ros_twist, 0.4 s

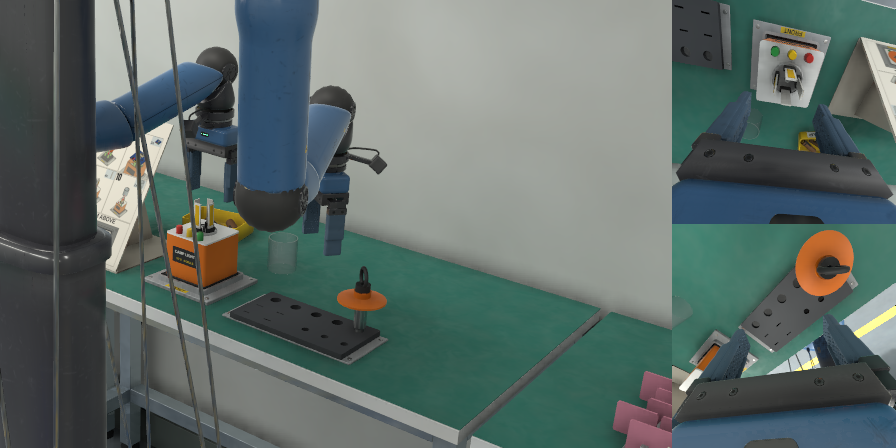R 387 -111 162, -1 1 -100, -58 -81 0, 94. L 408 145 183, 0 1 -100, 3 100 1, 79. Base. Camera -966 -957 765, 80 49 -34, 54 -84 7

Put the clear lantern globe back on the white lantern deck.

right_twist: {linear: {x: 0.001, y: -0.186, z: -0.027}, angular: {x: 0.02, y: 0.00, z: 0.68}}
right_gripper: {position: 0.094}
left_twist: {linear: {x: 0.200, y: -0.103, z: -0.080}, angular: {x: 0.00, y: 0.00, z: 0.00}}
left_gripper: {position: 0.079}
cmd_vel: {linear: {x: 0.000, y: 0.000}, angular: {z: 0.000}}
